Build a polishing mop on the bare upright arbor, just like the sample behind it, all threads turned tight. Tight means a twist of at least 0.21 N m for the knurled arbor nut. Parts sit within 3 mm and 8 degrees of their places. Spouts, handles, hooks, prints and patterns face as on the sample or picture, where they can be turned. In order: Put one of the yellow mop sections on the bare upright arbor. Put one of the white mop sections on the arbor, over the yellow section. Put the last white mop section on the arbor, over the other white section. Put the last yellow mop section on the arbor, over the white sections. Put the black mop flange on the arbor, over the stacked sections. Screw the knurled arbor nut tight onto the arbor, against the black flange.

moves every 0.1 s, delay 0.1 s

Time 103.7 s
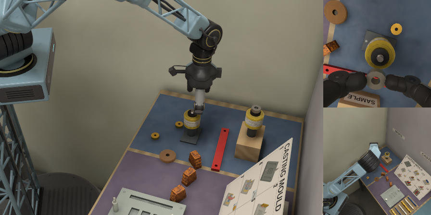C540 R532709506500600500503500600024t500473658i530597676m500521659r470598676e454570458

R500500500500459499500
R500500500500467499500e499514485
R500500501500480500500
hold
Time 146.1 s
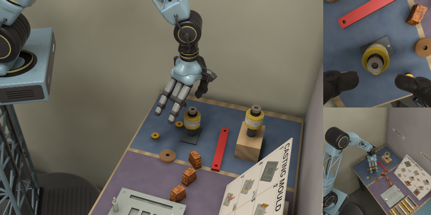C540 R524702507513599499428509431050t500462659i530625657m500536661r470624657e444542516

R485472501499501485500
R490481501499500490500
R494488501499500494500
hold
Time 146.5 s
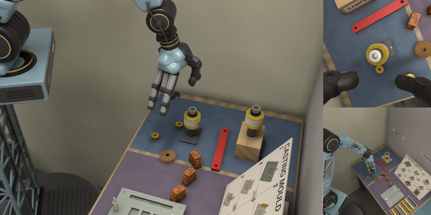C540 R519693508528596498430519431050t500462659i530625657m500536661r470625657e432535517

R499499500
hold
hold
hold
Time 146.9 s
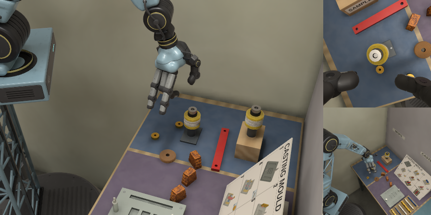C540 R519693508529596497430520432050t500462659i530625657m500536661r470625657e430534518

hold
hold
hold
hold
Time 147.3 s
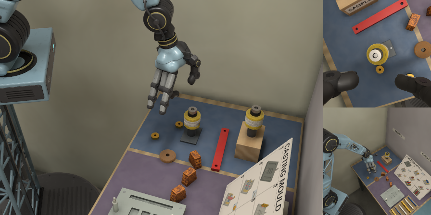C540 R519693508529596497430519432050t500462659i530625657m500536661r470625657e430534518

hold
hold
hold
hold
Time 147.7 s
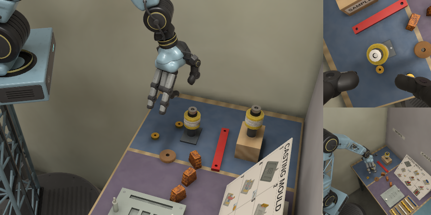C540 R519693508529596497430519432050t500462659i530625657m500536661r470625657e430534518

done
